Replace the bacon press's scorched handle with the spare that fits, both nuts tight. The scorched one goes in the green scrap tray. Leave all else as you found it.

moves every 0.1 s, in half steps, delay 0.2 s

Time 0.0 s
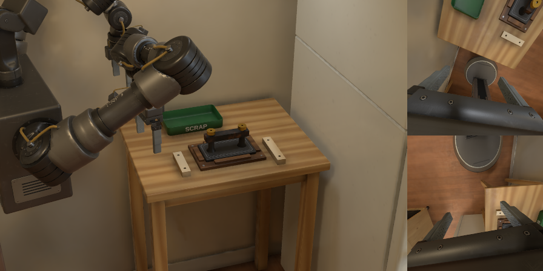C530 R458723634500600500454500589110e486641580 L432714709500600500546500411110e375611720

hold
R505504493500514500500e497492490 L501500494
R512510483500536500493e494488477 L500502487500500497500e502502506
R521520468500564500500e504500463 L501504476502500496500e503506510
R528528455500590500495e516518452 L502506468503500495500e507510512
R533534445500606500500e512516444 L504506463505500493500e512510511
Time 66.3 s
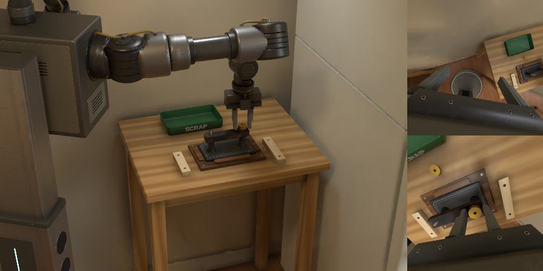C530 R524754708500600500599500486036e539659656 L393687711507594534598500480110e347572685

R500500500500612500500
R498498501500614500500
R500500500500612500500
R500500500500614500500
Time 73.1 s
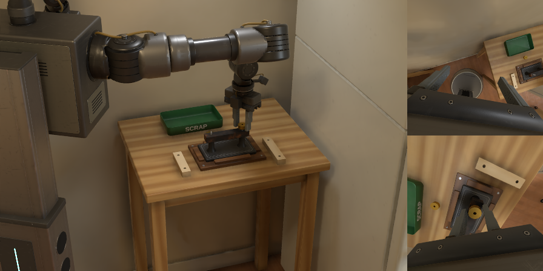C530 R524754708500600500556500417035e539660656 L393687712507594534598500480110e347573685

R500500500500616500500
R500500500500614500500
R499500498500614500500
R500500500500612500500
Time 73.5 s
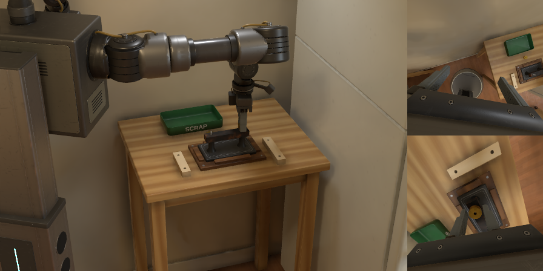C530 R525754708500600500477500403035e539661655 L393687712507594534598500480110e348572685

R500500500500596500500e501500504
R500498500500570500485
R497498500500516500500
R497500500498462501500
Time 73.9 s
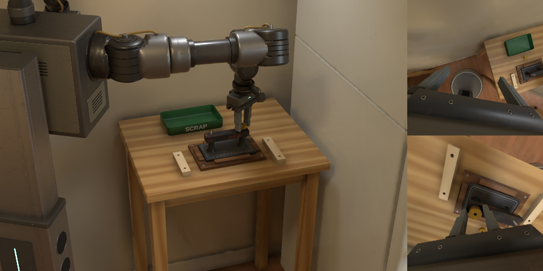C530 R525754709500600500427500432035e539662655 L393687711507594534598500480110e347573685

R500500500498418501500
R500500500500394500500
R500500500500386500500
R500500500500386500504e500490503
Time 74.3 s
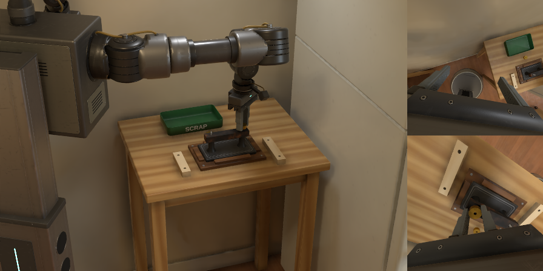C530 R525754709500600500467500406027e539662655 L393687711507594534598500480110e347573685

R499500498500386500500
R499500498500384500500
R499500498500384500500
R499500498500386500500
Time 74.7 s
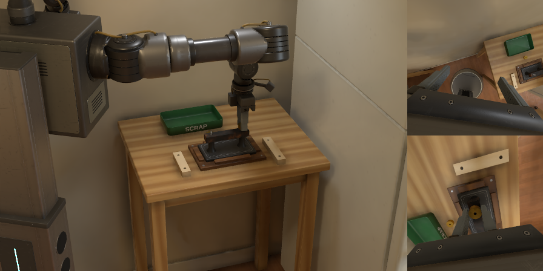C530 R525754709500600500547500411027e539660656 L393687712507594534598500480110e347572685

R499500498500384500500e501488502
R499500498500386500500
R499500498500386500500
R499500498500386500500
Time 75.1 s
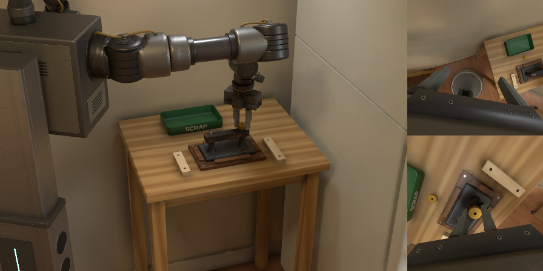C530 R524754709500600500599500483027e539658656 L393687712507594534598500480110e347572685

R500500500500384500500
R500500500500384500500e498490504
R500500500500386500500
R500498500500384500500
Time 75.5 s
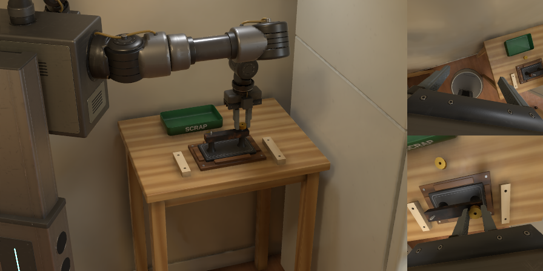C530 R524754709500600500580500560027e539657656 L393687711507594534598500480110e347572685

R500498500500384500500
R500498500500388500500
R500496500500404500500e498488504
R500496500500424500500
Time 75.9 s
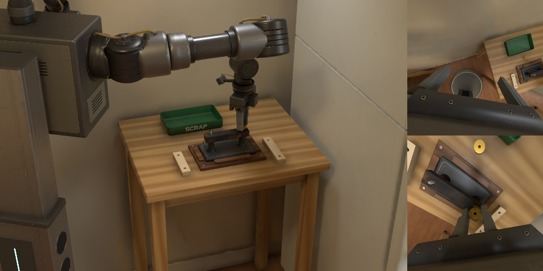C530 R524754709500600500513500599027e539656656 L393687712507594534598500480110e348572685

R500496500500456500500
hold
hold
hold
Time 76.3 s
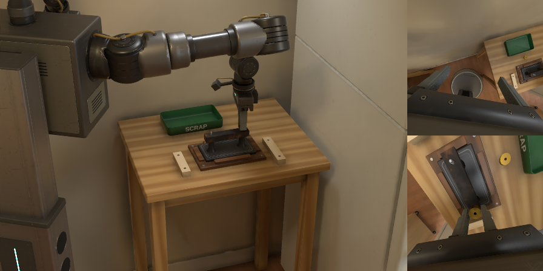C530 R524753709499600500486500599027e539655657 L393687711507594534598500480110e347573685

hold
R499488498
R500474500
R498460504500504500500
R493454513500516500500
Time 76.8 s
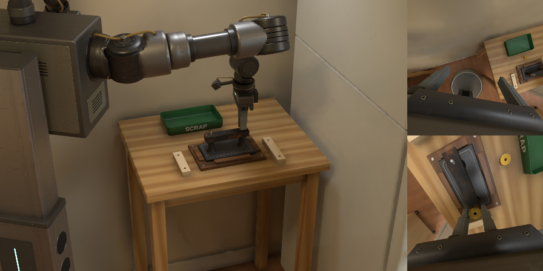C530 R525751708499600500486500599027e539654656 L394687712507594534598500480110e347573685

R483466539500550500500
R471484566499584498500
R465496584499606498500e469498586
R464502587500610500500e465502584
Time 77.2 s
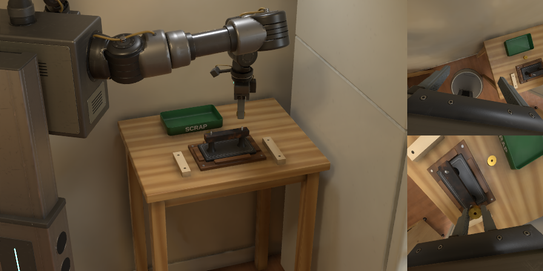C530 R521744716500600500519500598027e537652662 L394686711507594534598500480110e347573685

R468512576502612499500e466510573
R473524562502614499500e467520565
R479542545502614499500
R485560532503614500500
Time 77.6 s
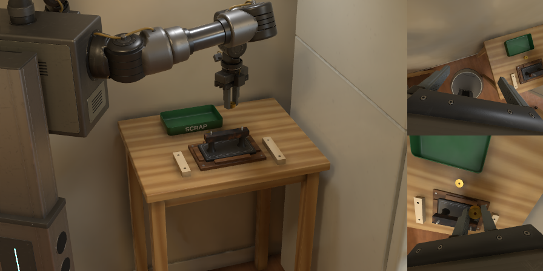C530 R515747732501600500583500556027e530653678 L393687712507594534598500480110e348572685

R494578518500614500500
R499582506500608500500
R500578500502598499500
R499566498502582499500
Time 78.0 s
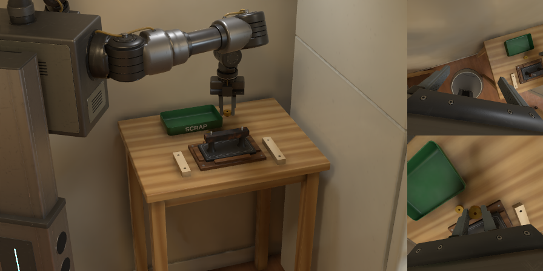C530 R513764736500600499595500470027e526665684 L393687712507594534598500480110e348572685

R500550497502562499500
R502538499500546500500
R500526500500524500500
R498518501500508500500
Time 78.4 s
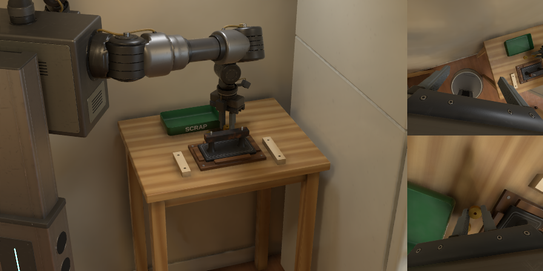C530 R513774736500600500575499434027e524674685 L393687711507594534598500480110e348572685

hold
hold
hold
R500500500500500500515
hold
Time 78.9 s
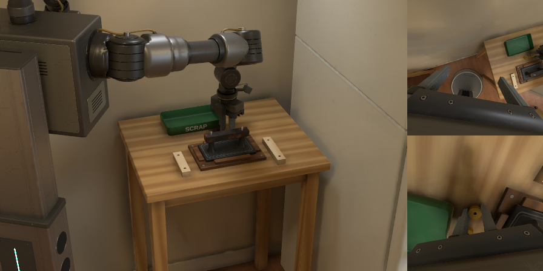C530 R513776736500600500575499433027e524676685 L393687711507594534598500480110e348572685

hold
hold
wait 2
R499488498500502500500
R499468498500504500500
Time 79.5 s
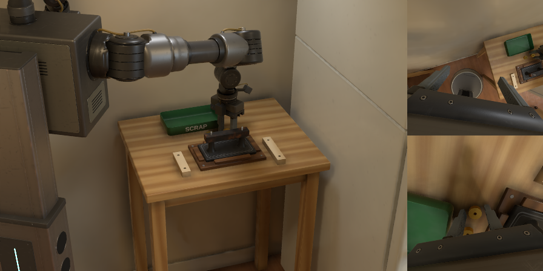C530 R513776736500600500575499433042e524676685 L393687711507594534598500480110e348572685

R500442500500510500503
R500416500500518500500e516452485
R500400497500524500506e517440486
R499396493500528500500e516428488
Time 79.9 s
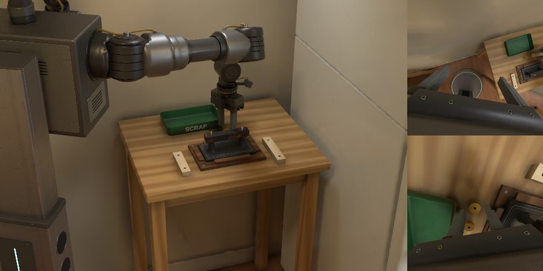C530 R513765736500600500569500428045e526670683 L394687712507594534598500480110e348572685

R503404475500532500500e519420472
R508420445500534500500e526420452
R513452416498534501500e534448430
R514476402498532501500e537476417
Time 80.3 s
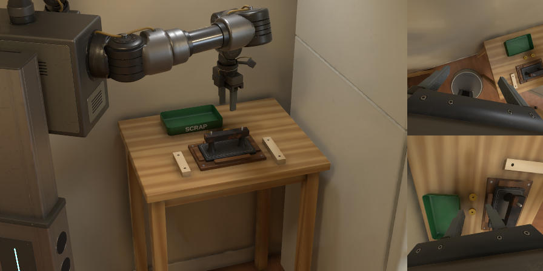C530 R514745731501600501552500415049e531654677 L393687712507594534598500480110e348572685

R513494403498526501500e535500416
R511502414498522501500
R509508437498516501500
R506516462500510500500
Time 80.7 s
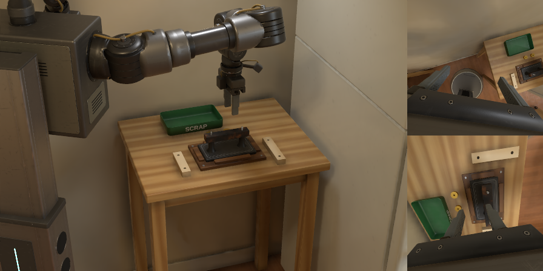C530 R516742711500600500534500406049e538652659 L394686711507594534598500480110e347572685

R502522480
R501520494
R500514500
hold
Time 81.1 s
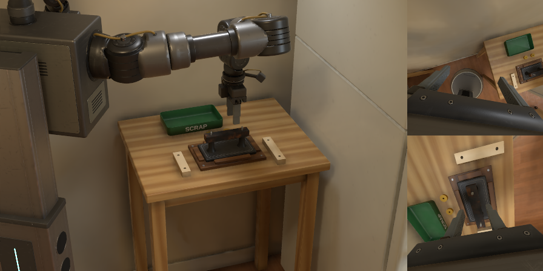C530 R517747706500600500530500405049e539655655 L393687711507594534598500480110e348572685

hold
hold
hold
R489510496
R479524493
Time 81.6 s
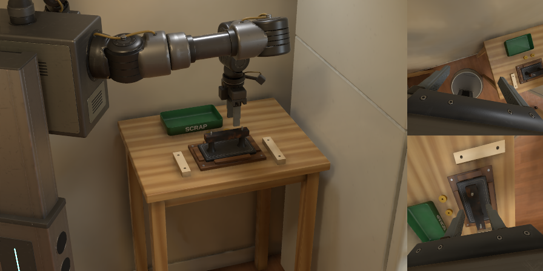C530 R517747706500600500530500405049e539655655 L393687711507594534598500480110e348572685

R475540491
R477546493500500500495
R485544497
R493538498500500500493
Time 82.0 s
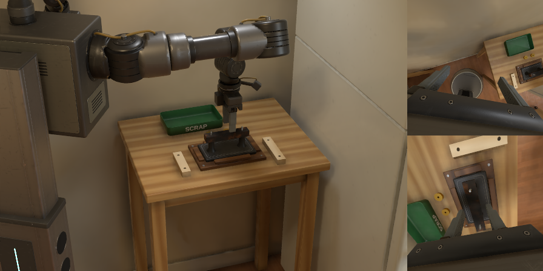C530 R513754705500600500530500405049e539658657 L393687711507594534598500480110e348572685

R499526498
R500516500
R501506502
R500502500
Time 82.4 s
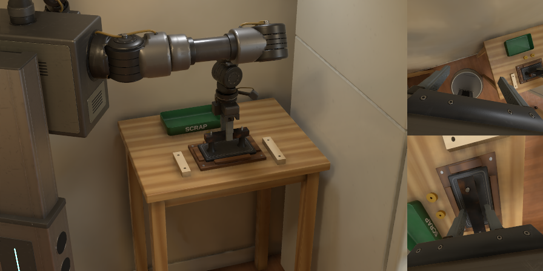C530 R512760705500600500530500405042e538661659 L393687711507594534598500480110e348572685

hold
R499500498500500500478
hold
R500500500
hold
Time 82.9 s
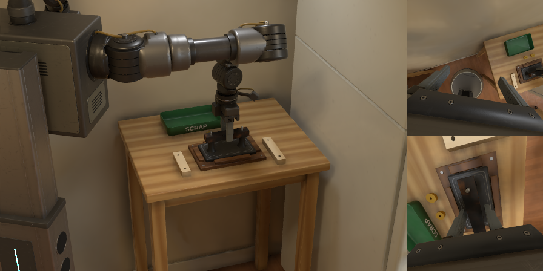C530 R512761704500600500530500405034e538661659 L393687711507594534598500480110e348572685

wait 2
R500496500
R500478500500500500504
R500458500e501476494 Le499500498
R500444500
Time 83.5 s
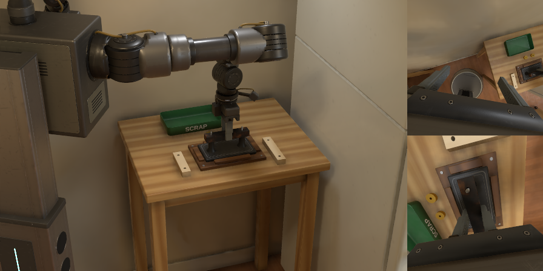C530 R512760705500600500530500405027e538661658 L393687712507594534598500480110e348572685

R496436501
R488440517
R477450536
R463476563
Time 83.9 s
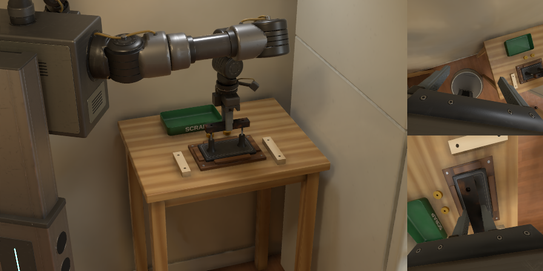C530 R512748705500600500530500405027e539655657 L393687711507594534598500480110e347572685

R449496584
R441508593
R439508594500498500500e447496601
R442510592e444496593
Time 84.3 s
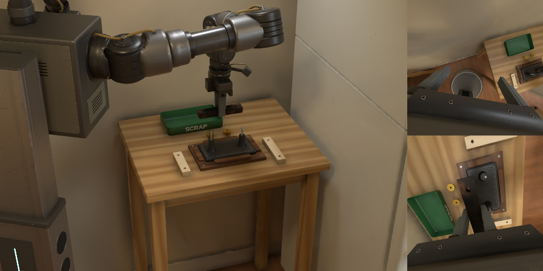C530 R504744718500600500530500405027e532653674 L394687711507594534598500480110e347572685

R446516589
R444528588
R448540582
R455552572
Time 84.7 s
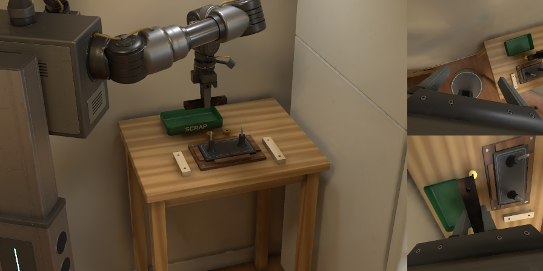C530 R490748740500600499531499405027e519654693 L393686711507594534598500480110e347573684

R463556560
R474552544
R482544529502498499500
R492532516
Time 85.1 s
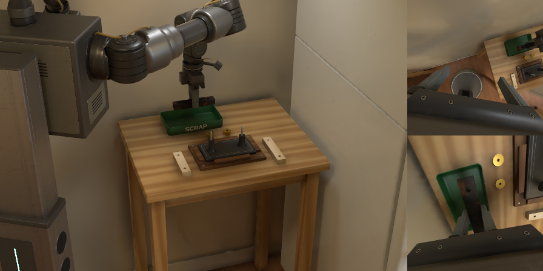C530 R483758751500600499531499405027e507662705 L393687712507594534598500480110e347573684

R498522504
R502510499
hold
R500500500
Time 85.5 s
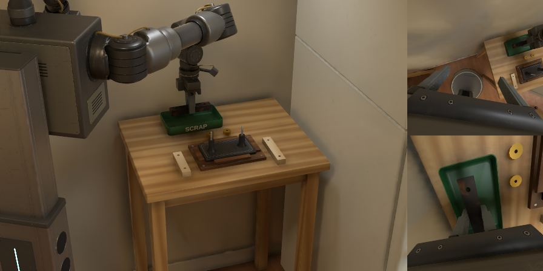C530 R481764754501600499532499405027e505665707 L393687712507594534598500480110e347573684

hold
hold
R500520500
R500538500
R499546498
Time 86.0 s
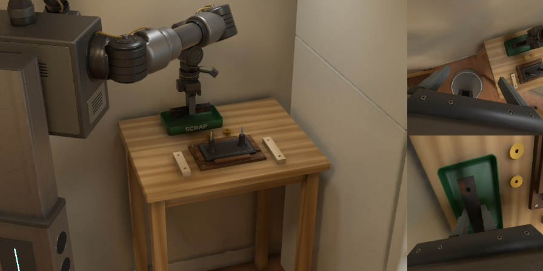C530 R481765754501600500532499405027e504666707 L393687711507594534598500480110e347573684

R500538500
R500530500
R500518500
R499510498
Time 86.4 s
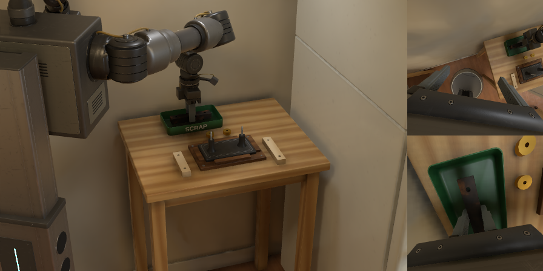C530 R481773754500600499532499405027e502672707 L393687712507594534598500480110e347573684

R500502500
hold
hold
R500500500500500500515
